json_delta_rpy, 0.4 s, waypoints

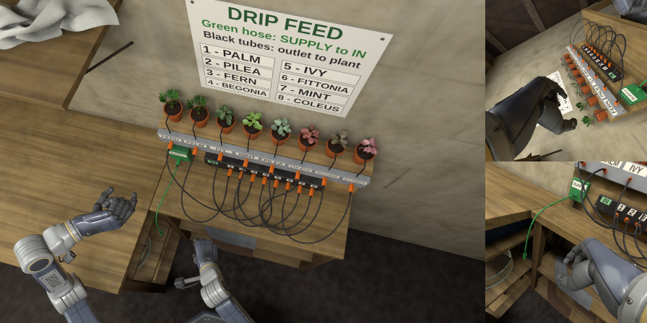R 457 150 750, 8 39 -92, 95 25 18, 14, tips 15 26 125, 15 67 125, 6 44 74, -10 40 66, -21 39 60. L 512 324 1122, 97 1 -26, -1 100 -1, 32, tips 15 -14 124, 15 -79 125, 6 -44 74, -10 -40 66, -22 -39 60. Base. Camera 345 -47 1985, 36 9 -93, 25 -97 1

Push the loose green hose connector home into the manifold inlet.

{"right": {"position": {"x": 34.3, "y": 107.7, "z": -103.3}, "rotation": {"roll": 9.0, "pitch": 11.3, "yaw": -10.5}, "thumb": {"thumb_x": 0.1, "thumb_y": -0.3, "thumb_z": -0.1}, "index": {"index_x": -0.4, "index_y": -0.1, "index_z": 0.0}, "middle": {"middle_x": -0.1, "middle_y": 0.0, "middle_z": -0.5}, "ring": {"ring_x": 0.0, "ring_y": 0.1, "ring_z": -0.4}, "little": {"little_x": 0.3, "little_y": 0.2, "little_z": -0.4}}, "left": {"position": {"x": -0.1, "y": 0.1, "z": -0.2}, "grip": 0.33, "thumb": {"thumb_x": 0.1, "thumb_y": -0.1, "thumb_z": 0.0}, "index": {"index_x": -0.3, "index_y": -0.1, "index_z": -0.2}, "middle": {"middle_x": -0.5, "middle_y": -0.2, "middle_z": -0.7}, "ring": {"ring_x": 0.0, "ring_y": 0.0, "ring_z": 0.1}, "little": {"little_x": 0.6, "little_y": -0.4, "little_z": -0.4}}, "base": {"forward": 0.1, "left": 0.0, "turn_left": 0.0}}
